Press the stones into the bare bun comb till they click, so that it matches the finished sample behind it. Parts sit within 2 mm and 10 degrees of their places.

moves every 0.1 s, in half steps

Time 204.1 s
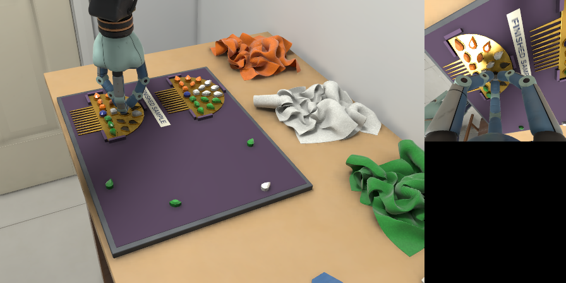C539 R462626427500600500589500455009t500488646i510507646m489506646e432510366

R498510501
R498510501
R499508498
R499508498i498498500
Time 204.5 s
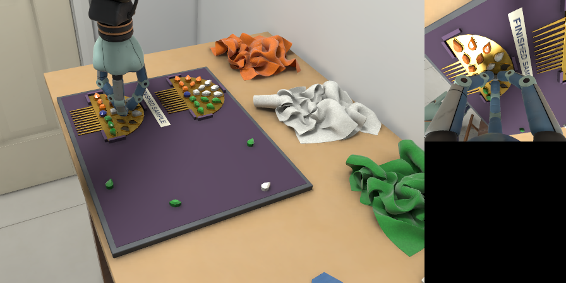C539 R462628428500600500590500455009t500488646i510507646m489506646e432511367

R500506500t500501500i498499500m502498499
Ri499499499m501499499
Rt500498500i501501499m499500500
Rt500497500i502501499m498501500
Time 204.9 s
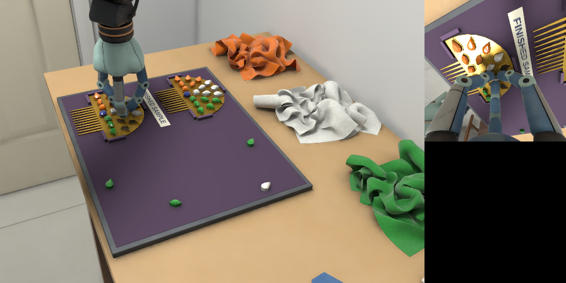C539 R462628428500600500589500455009t500489646i511507646m488507647e432511367

R500502500499500498500m499501500
R500502500i500501500
Ri499500500
Rt500497501
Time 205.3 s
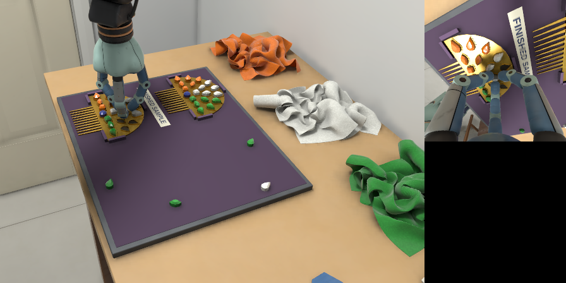C539 R462629428500600500590500455012t500488645i512508645m487508647e432511367

hold
Rt500496502
hold
Rt500496502
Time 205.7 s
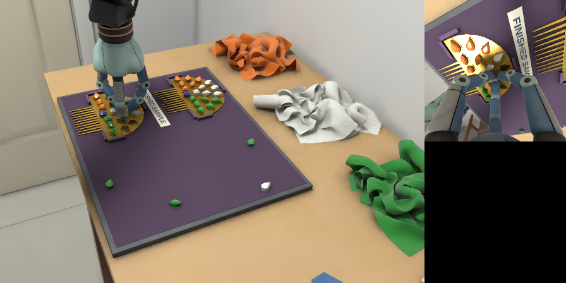C539 R462629427500600500589500455011t500488645i511508645m487508647e432511367

R498492501
R498484499i499498501m504497500
R499486498t500499500
Ri498498501m504497500
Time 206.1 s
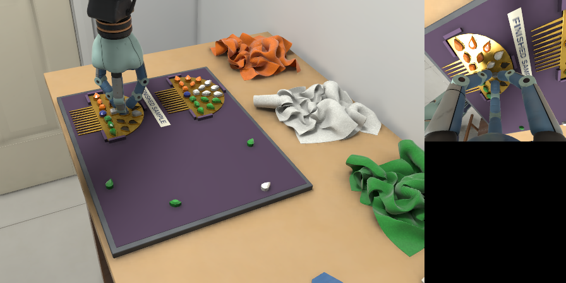C539 R462626427500600500590500455011t500484647i511507646m489506647e431510366

R502498499i497498501m505497500
Rt500503499i497498498m504498498
R500502500t500513494i485491490m516491490
R500506500t500504500i500499500m499501500
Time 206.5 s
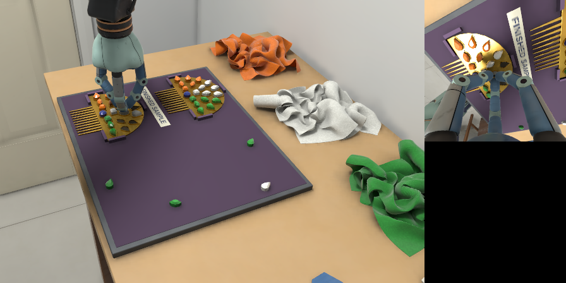C539 R462626427500600500589500455004t500487646i508504646m493503646e432510366

R500510500t500501499i496498498m504499498
R500512500t500499500i498500499m501500499
R500516500t500502499i497499498m504499498
R500520500t500504499i494498497m506498497
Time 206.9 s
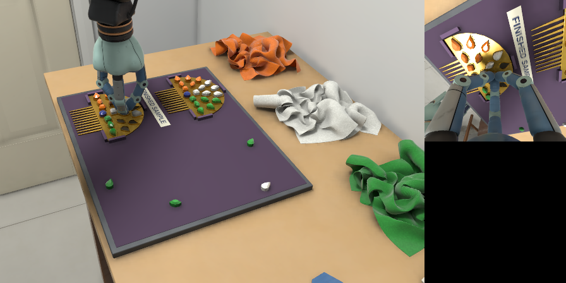C539 R462628427501600500589499455001t500489645i507503645m493502645e432510367

R498522501i495498498m506498498
R498526501t500503499
R498528501
R498532501
hold
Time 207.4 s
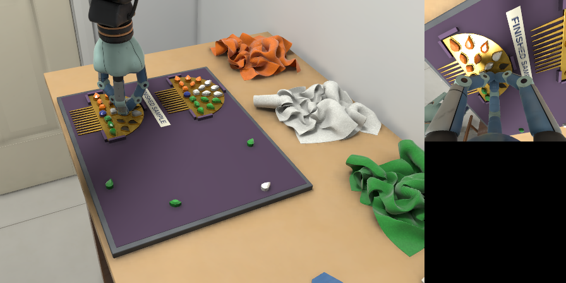C539 R462628427501600500590499455000t500491645i506503644m492502645e432511367

hold
R498516499
R498504499
R498498501t500501500i498499500m504500499
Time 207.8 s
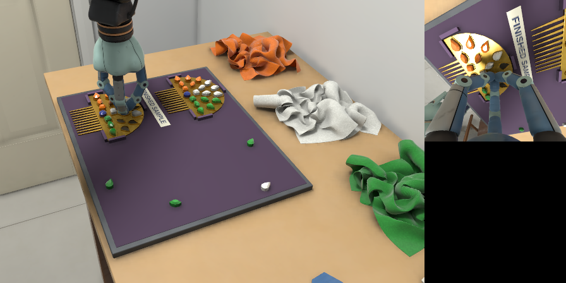C539 R462628427501600500590499455000t500491645i507503644m493503646e432510367

R498494501t500497501i502502501m498502500
R498486501t500495502i505503502m495504501
R502476499t500493501i508505502m492505501
R514474490500492500500t500494501i507504501m493505501
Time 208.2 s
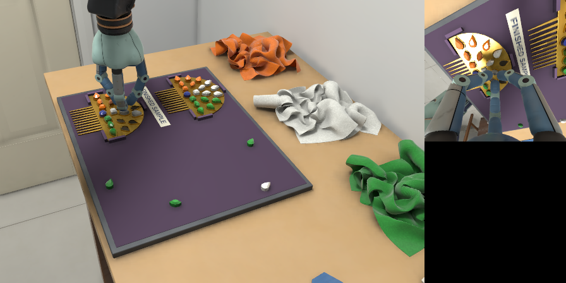C539 R462624427501600500590499456013t500485647i512507646m488507646e431509366

R529480479500484500500t500496500
R550490464501476502500
R566496450501466502500
R575500444500460500500
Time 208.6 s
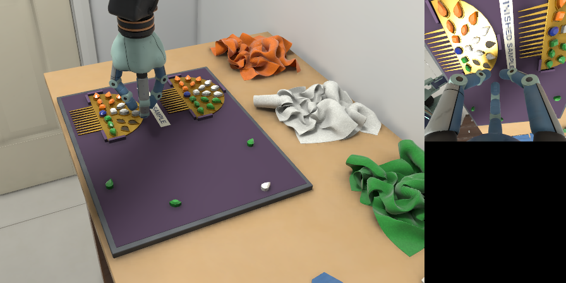C539 R474622418500600500597500477019t500482647i515509646m485509647e435507361

R580500440499458498500
R582500439499458498500
R582500439500458500500
R582502439500456500500
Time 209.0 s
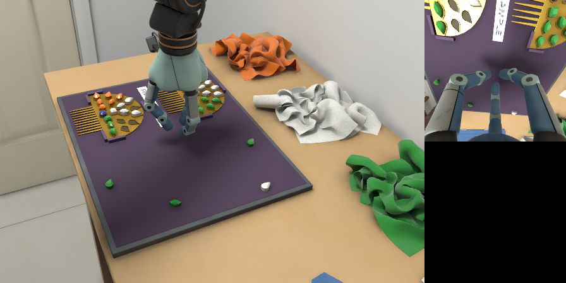C539 R492622405500600501600500509020t500482647i515509647m485509647e443507354

R582502439500456500500
R582500439499458498500
R582500439499456498500
R582500439499456498500
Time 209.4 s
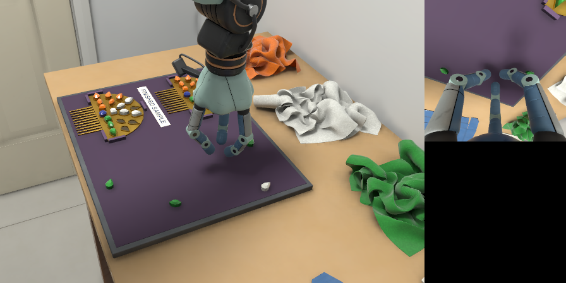C539 R510622391500600501591500541020t500482647i515509647m485509647e452511348

R580502440499458498500
R572502447498462501500
R558502457498470501500
R541502471499478498500
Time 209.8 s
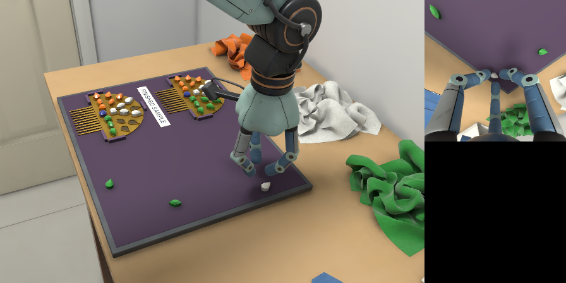C539 R524622381499600500579501562020t500482647i515509647m485509647e459516343

R524502482499486498500
R510502493
hold
hold
R500500500
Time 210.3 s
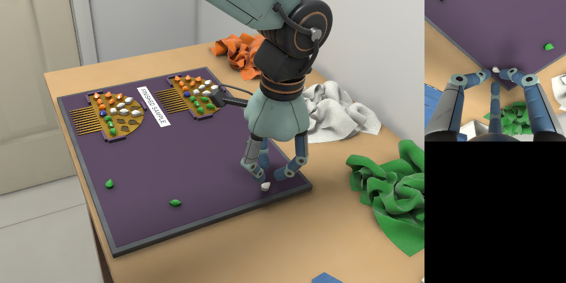C539 R527622379500600500575500566020t500482647i515509647m485509647e461518342

hold
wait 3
R500514500t500502499i497498499m503498499
R498528499
R498532499
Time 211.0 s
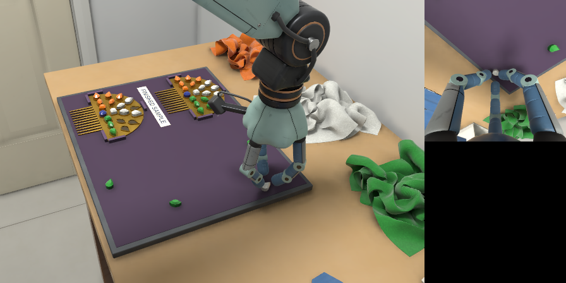C539 R527626379500600500575500566016t500483646i514508646m486508646e461519342

R500526500t500501500
R500518500t500500501i501501501m499501501
R500512500
hold
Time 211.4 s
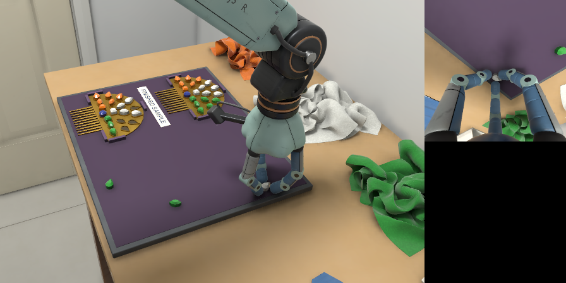C539 R527630379500600500575500566015t500484647i513508646m487508646e462522343

hold
Rt500505500i496498500m504497500
hold
Rt500505500i496497500m505497500
Rt500501499i499499499m501499499
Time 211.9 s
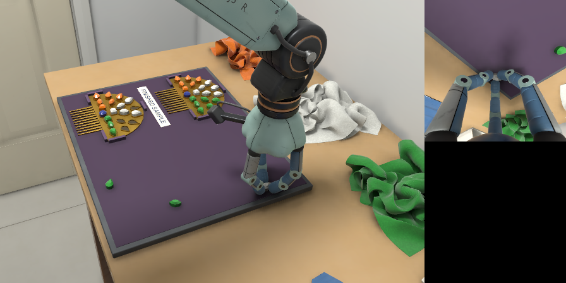C539 R527630378500600500575500566010t500487647i511507647m489506647e462521343

Rt500502499i497498498m503498498
hold
hold
R500494500t500502499
R500486500
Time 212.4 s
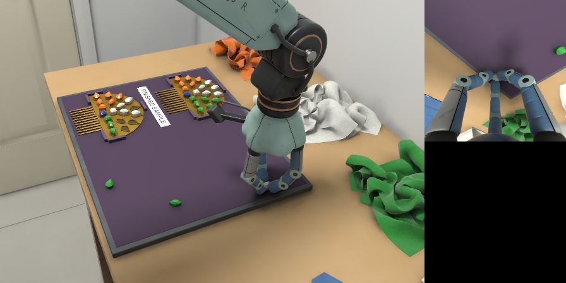C539 R527629379500600500575500566009t500487647i511506647m489506647e462521343

R497478503
R494472506500502500500
R484470515
R472474525500504500500
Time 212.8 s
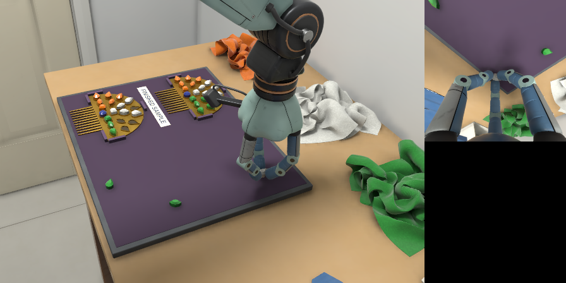C539 R524623381500600500576500565009t500487647i511506647m489506647e460517343

R453486539500506500500
R441496552500508500500
R431500561501510502500
R426500567501510502500
